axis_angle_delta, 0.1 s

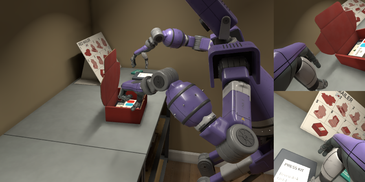R 561 -353 918, 0 0 -100, 98 -17 0, 70, tips 15 4 125, 21 90 125, 4 90 125, -13 90 122. L 459 300 964, 34 -16 -93, -84 39 -37, 21, tips 15 -22 125, 15 -73 125, 6 -44 74, -10 -40 66. Base. Camera 217 1180 1385, 21 -90 -37, -97 -23 0

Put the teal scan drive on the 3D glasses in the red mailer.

right position: 1.8 -5.3 -0.8; rotation: 0.02 -0.17 -0.99 2.0; gripper: 7.2; thumb: 0.0 0.0 0.0; index: 0.0 0.0 0.0; middle: 0.0 0.0 0.0; ring: 0.0 0.0 0.0
left position: 0.0 0.0 0.0; gripper: 2.2; index: 0.0 0.0 0.0; middle: 0.0 0.0 0.0; ring: 0.0 0.0 0.0
base: 0.0 0.0 0.0
